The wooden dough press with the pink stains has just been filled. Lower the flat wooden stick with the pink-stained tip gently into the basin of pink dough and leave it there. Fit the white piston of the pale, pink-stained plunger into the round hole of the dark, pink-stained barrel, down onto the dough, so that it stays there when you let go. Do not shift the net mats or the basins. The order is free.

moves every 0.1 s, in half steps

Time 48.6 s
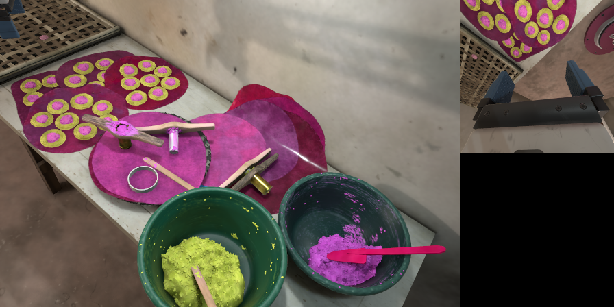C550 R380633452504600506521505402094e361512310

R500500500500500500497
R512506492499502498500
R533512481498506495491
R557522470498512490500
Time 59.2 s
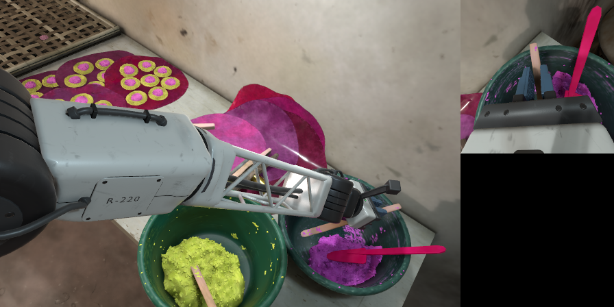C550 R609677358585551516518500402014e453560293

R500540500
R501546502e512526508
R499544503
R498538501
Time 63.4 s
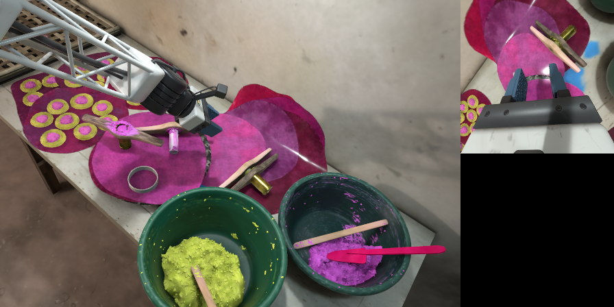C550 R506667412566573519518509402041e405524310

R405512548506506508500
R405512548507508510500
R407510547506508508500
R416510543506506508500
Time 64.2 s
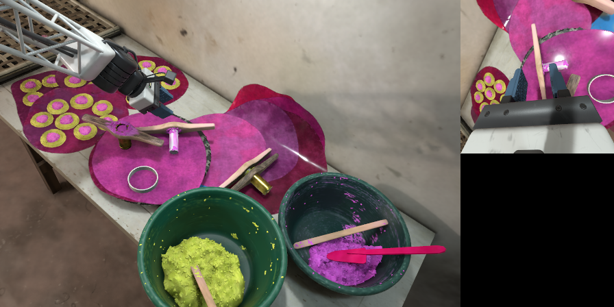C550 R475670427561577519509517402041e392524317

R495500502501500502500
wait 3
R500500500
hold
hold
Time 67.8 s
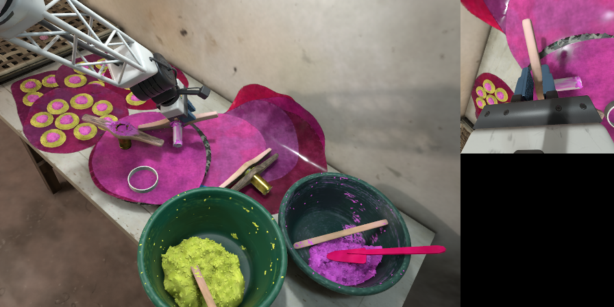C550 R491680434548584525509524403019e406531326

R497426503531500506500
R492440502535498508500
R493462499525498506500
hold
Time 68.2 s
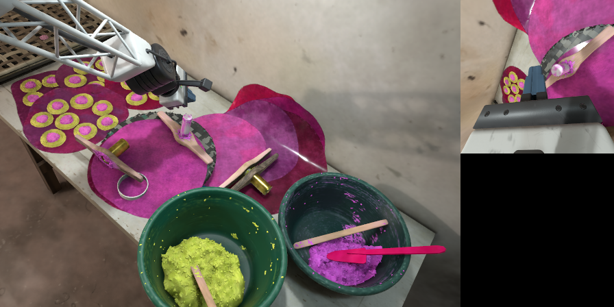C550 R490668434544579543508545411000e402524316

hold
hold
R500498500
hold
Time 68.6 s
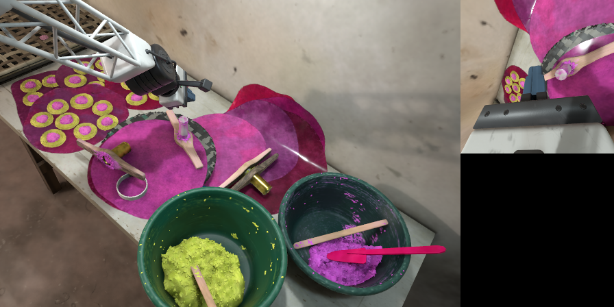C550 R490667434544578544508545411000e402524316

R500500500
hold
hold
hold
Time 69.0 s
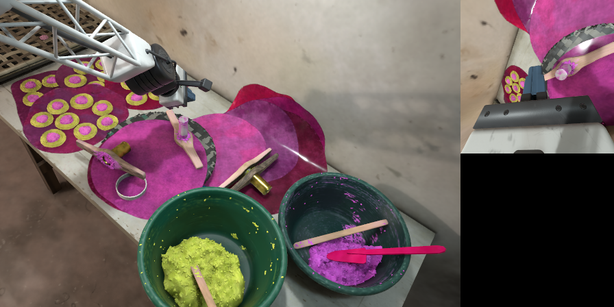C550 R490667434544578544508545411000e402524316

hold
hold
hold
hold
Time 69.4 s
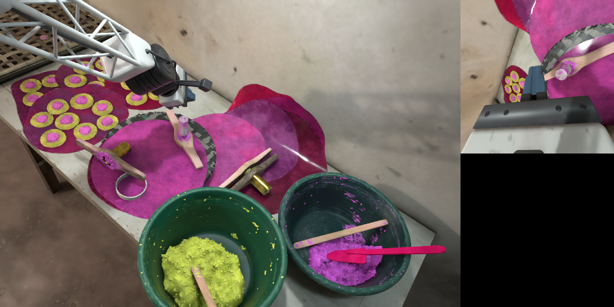C550 R490667434544578544508545411000e402524316

hold
hold
R493504494497498493520
R485508487495496485530
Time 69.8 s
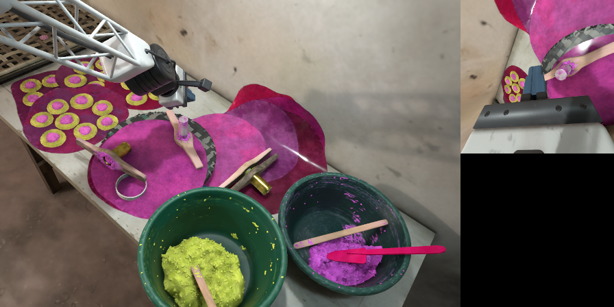C550 R489668434545578543509544411000e401525315

R481508482493492479500e470522477
R477510480490492474539e470520478
R474510477489492470500e468522477
R471512476488490468529e466526474
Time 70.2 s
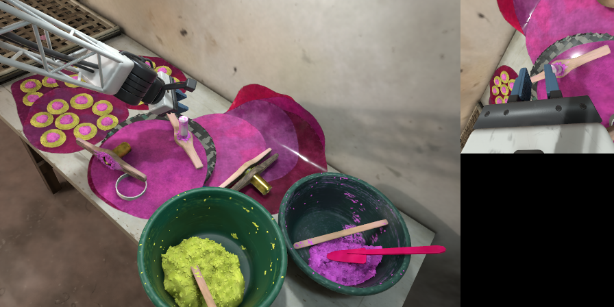C550 R485670430557572541522535409033e395530310

R472512478488488468500
R474516477488490468504
R477522480488490468500
R484532485488490468500
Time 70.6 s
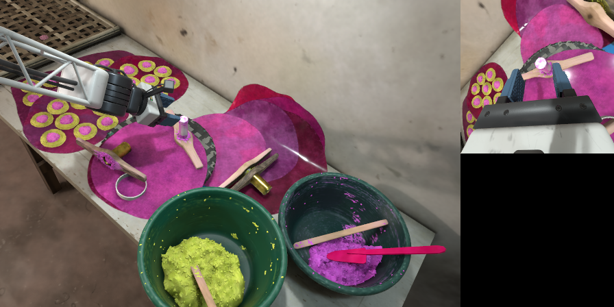C550 R479674425569560540536519409052e389536306

R492538493489490470500
R497540497491492476500
R500534500494494481500
R500526500495496485500
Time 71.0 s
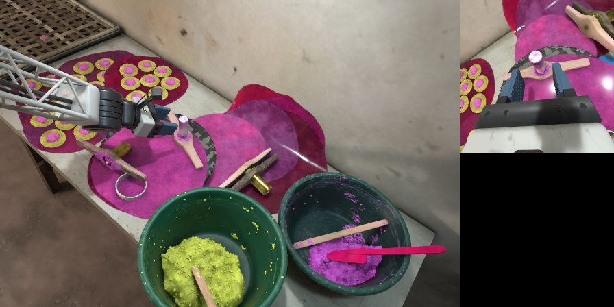C550 R478681424577550540543505410052e388543309

R500516500
R500506500498498496500
hold
R502500499500500500500
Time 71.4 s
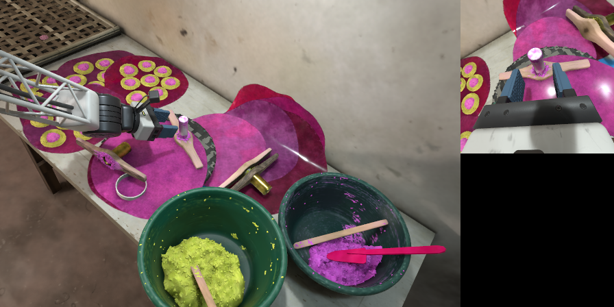C550 R478683424578547540545501411052e389545310

hold
hold
hold
R515516509
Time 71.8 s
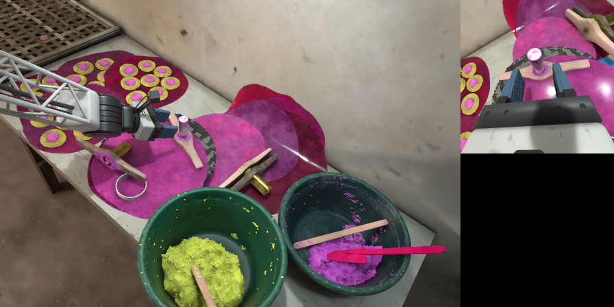C550 R479683424578547540545502411052e389545310

R532530516
R537536518497500499500
R535530519
R524522513
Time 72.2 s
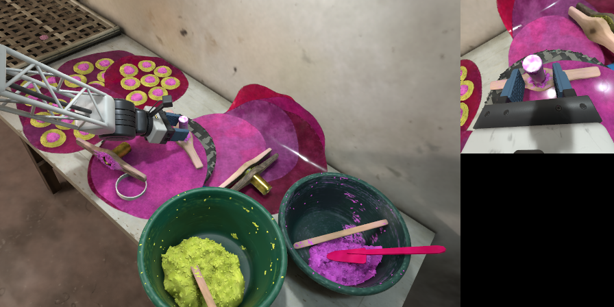C550 R486691428579547540545500411052e394551316

R515512509
R508504503
R505502502
hold
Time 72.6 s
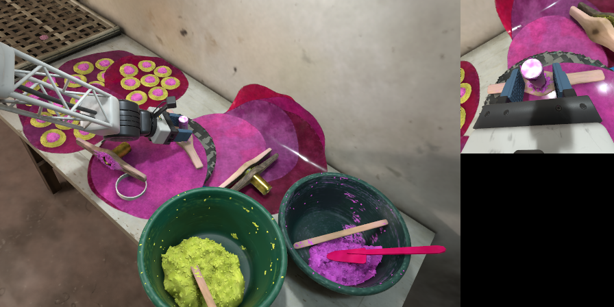C550 R488692429579547540545500411052e396553318

R500500500
R500500500500500500460
R500500500500500500460
R500500500500500500460
hold
R500500500500500500460
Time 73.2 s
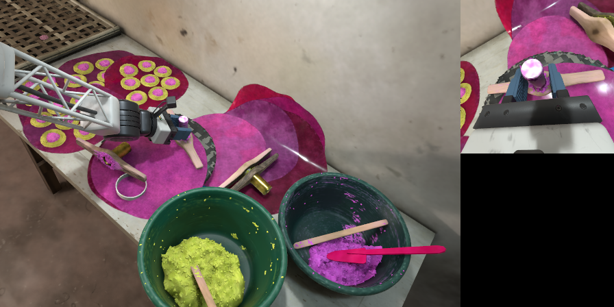C550 R488692429579547540545500411032e396553318

R500500500500500500468
hold
hold
hold
hold
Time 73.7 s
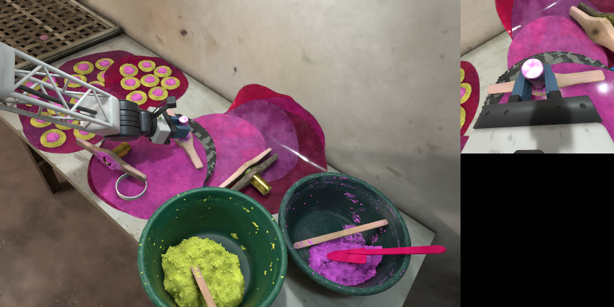C550 R488692429579547540545500411025e396553318

R500484500
R500468500
R501460497495506509500
R499464494489512520500
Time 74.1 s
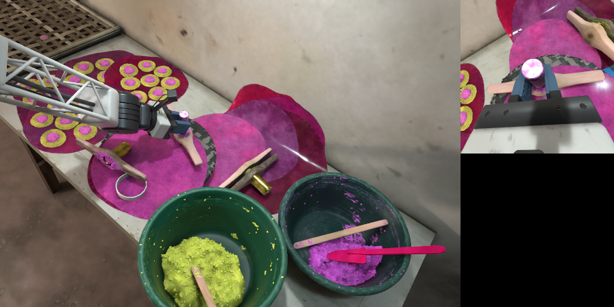C550 R488685428578552536542500409025e395548316

R498472495490518526500
R498486492492522530500
R499492489492526530500
R499494489491528528500
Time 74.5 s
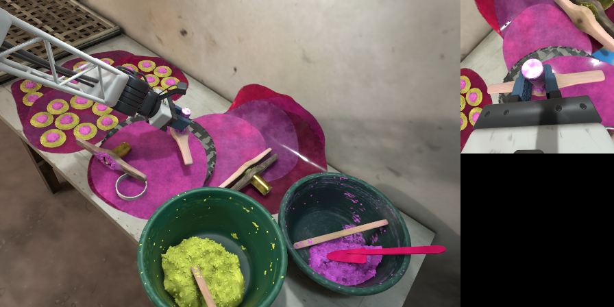C550 R487682426570569521526502404025e397538319

R498498490493528527500
R498498490493528527500
R498496492495528527500
R496496491495528528500
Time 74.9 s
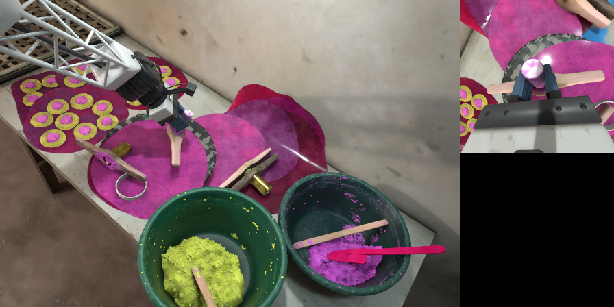C550 R487681424557582505506502400025e400534323

R496498491499528527500
R497500493503528525500
R497502493505530524500
R499502494505530524500
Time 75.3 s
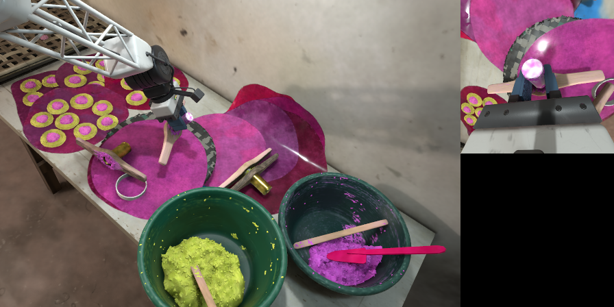C550 R486682423541591496483503401025e403533325

R498500492505530524500
R497498493506530523500
R495502494506530523500
R498502495506530523500
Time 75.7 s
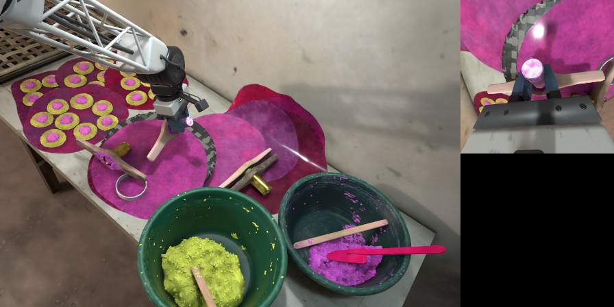C550 R485682421523597493461503408025e407533325

R499500494506530523500
R498500495508530523500
R498502495512530521500
R498504496515530518500
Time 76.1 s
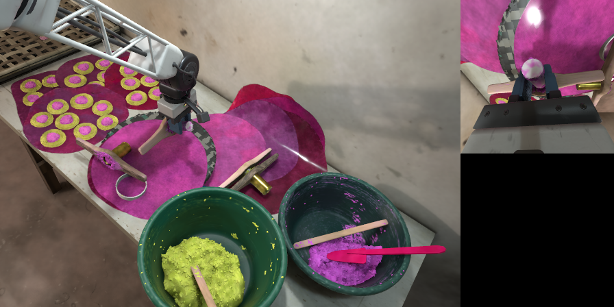C550 R485682420506600497441502419025e410533324

R498504496516530517500
R498504496518530516500
R500504496518530516500
R500504496518530516500
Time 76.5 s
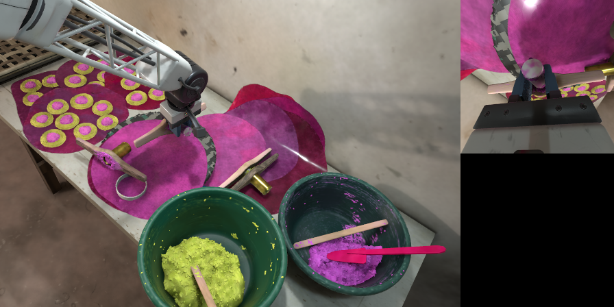C550 R485683419495599510424503435025e413533320

R498504496516530517500
R499504498516532515500
R501504497517532514500
R501504497519530513500
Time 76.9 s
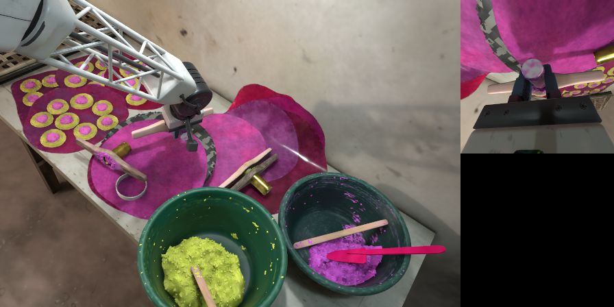C550 R485684419489596525411501455025e415532317

R501508497520530511500
R503510497519532507500
R505510496520532504500
R503512497520532504500
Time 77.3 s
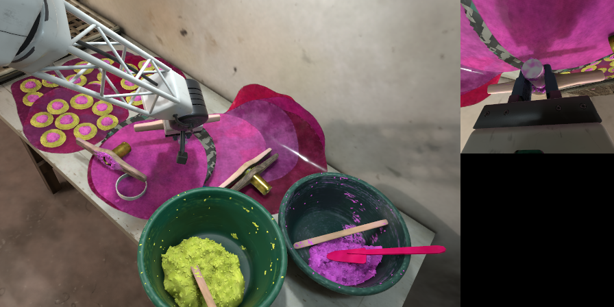C550 R485686418492591541403502478025e415532314

R503514497520532504500
R503514497520532504500
R505516496519534502500
R505516496519534502500
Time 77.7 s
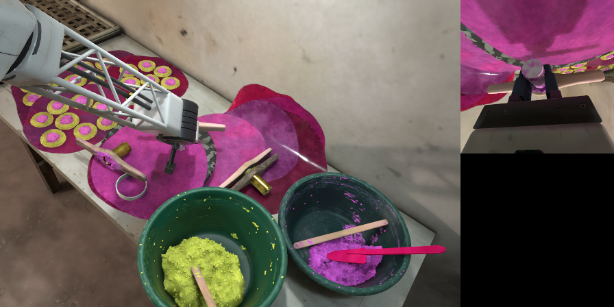C550 R486690417502584554400500503025e414534311

R505518496518530501500
R505518496514524498500
R503516497508518498500
R501512497506514499500
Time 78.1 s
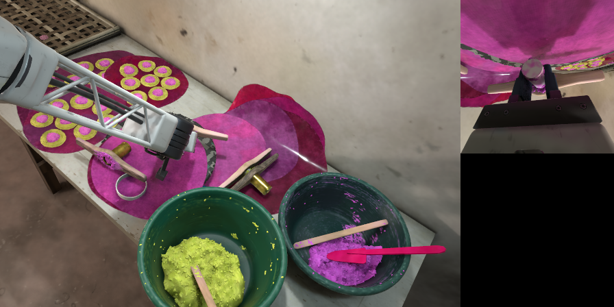C550 R487693417512579560402500519025e411538308

R499508498
R500502500502502499500
hold
R500500500
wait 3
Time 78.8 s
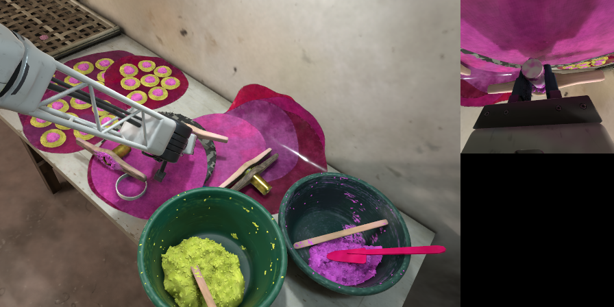C550 R487694417513578561402500521025e410539307

R500512500
R500524500
R500526500
R502518499
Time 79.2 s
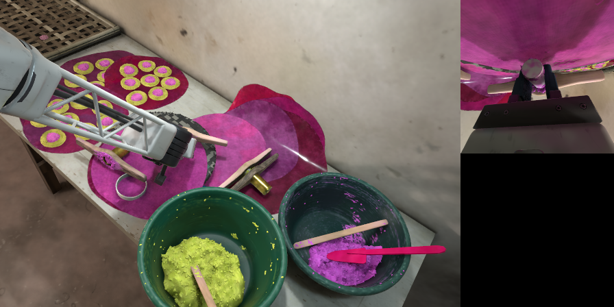C550 R487698417513578561402500521025e411542308

R502512499
R499510498500500500525
hold
R500500500
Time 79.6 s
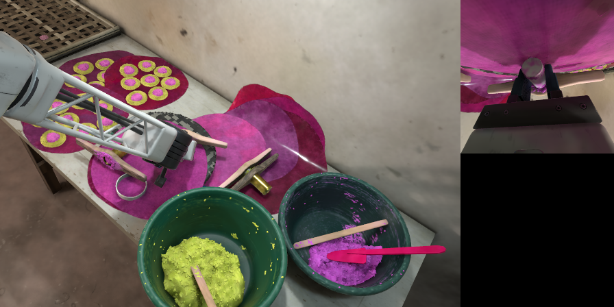C550 R487700416513578561402500521035e411544309

hold
hold
hold
hold
hold
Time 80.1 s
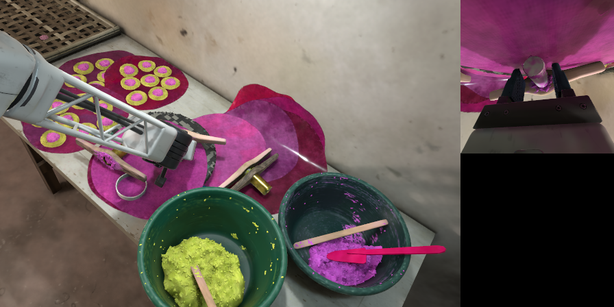C550 R487700416513578561402500521050e411544309

R497480488
R495456478
R496430471e477444464
R492416468500502500497e472434458
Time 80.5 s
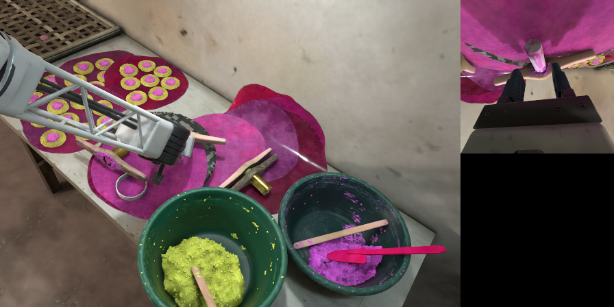C550 R486689412513578561402500522050e408537304

R482418460502504499500e459438448
R469432451504504498500e448448440
R451458441505506498497e446460439
R437486434508508498500e446468443
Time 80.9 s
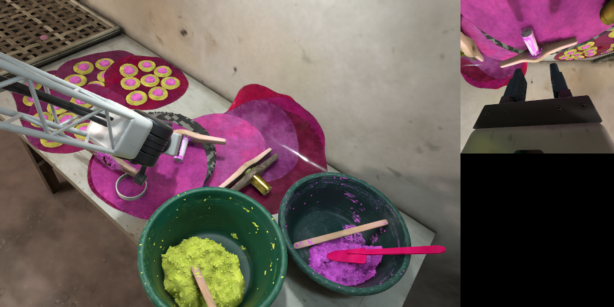C550 R477677400517576563403500526044e397526292

R432502428508510498497e446478445
R436504426507510497500e446482443
R437506425507510497497e447486443
R441510424508510498500e451490445
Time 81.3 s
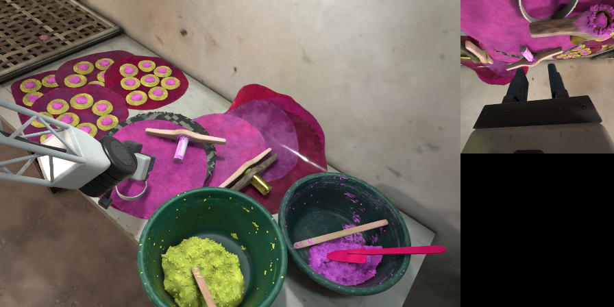C550 R463678384524571566406501533038e386522279

R449510431508510498497e454496448
R457510438507508497500e454506448
R458512442507508497497e454510448
R458516442505508498500e455512450
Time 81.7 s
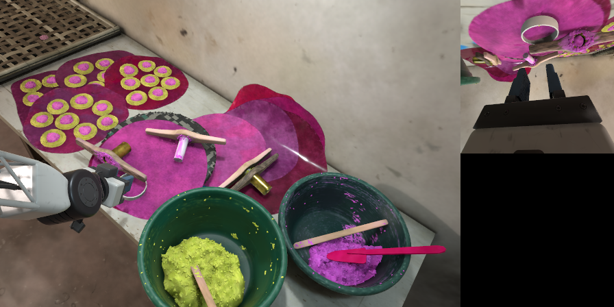C550 R453680371530567568408501539032e375522268

R458520442506508499497e454518448
R465544452506506499500e472532469
R478572471504504498497e500546500
R490584487e513560514
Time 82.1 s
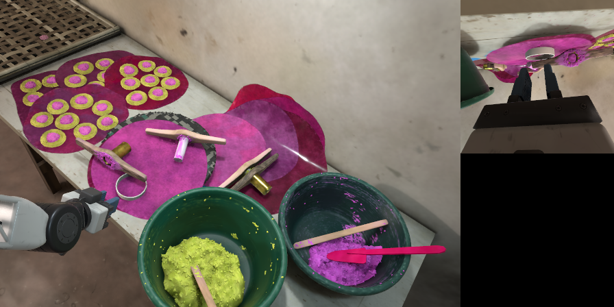C550 R447692363533564569410500543026e370529262

R499578498500500500497e506570508
R504560505e499566498
R505544506500500500497e496554495
R504524505e496532495
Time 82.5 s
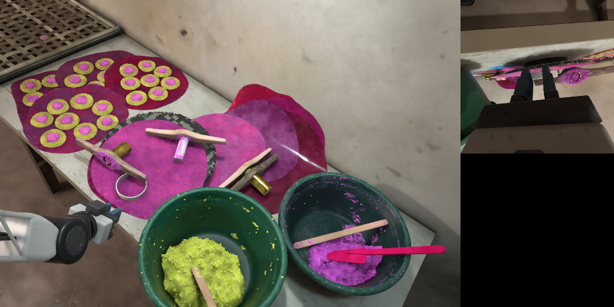C550 R448704363533564569410500543020e371543263

R501508502500500500497
R500500500
R500500500500500500497
hold
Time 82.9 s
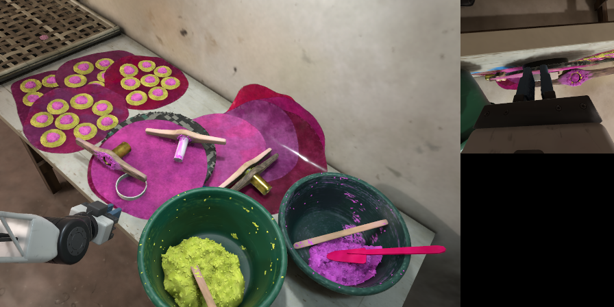C550 R448704363533564569410500543014e370544263

R500500500500500500497
hold
R500500500500500500497
hold
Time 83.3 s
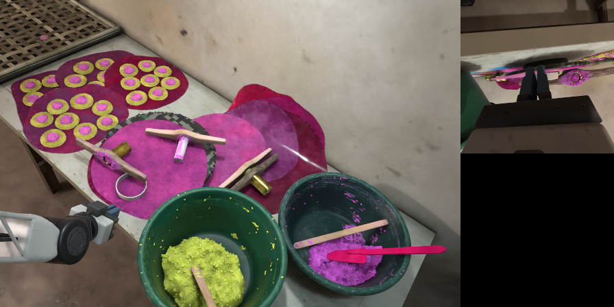C550 R448704363533564569410500543006e370544263

R500500500500500500497
hold
R502500505509500496500
R508500512522496490500
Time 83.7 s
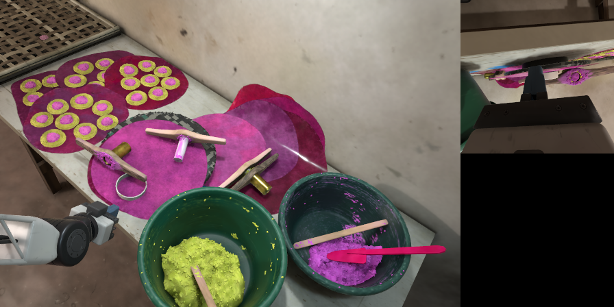C550 R448704364534560572409500542000e370546262

R511502515525496488500
R512502512520496491500
R514500511513498494500
R515500509
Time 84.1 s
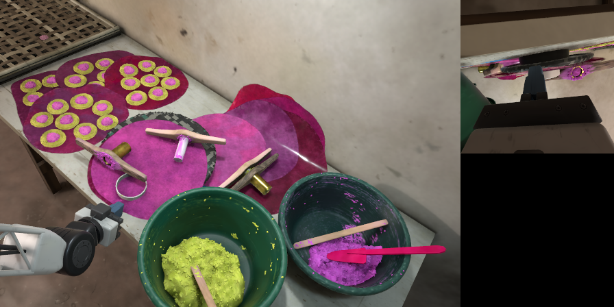C550 R451705367535549580408500540000e371552262

R515498509
R515500509
R517500508
R516498506
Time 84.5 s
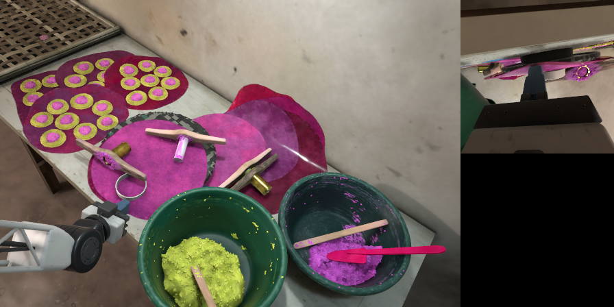C550 R455704369535548580408500540000e373553264

R511498504
hold
hold
hold
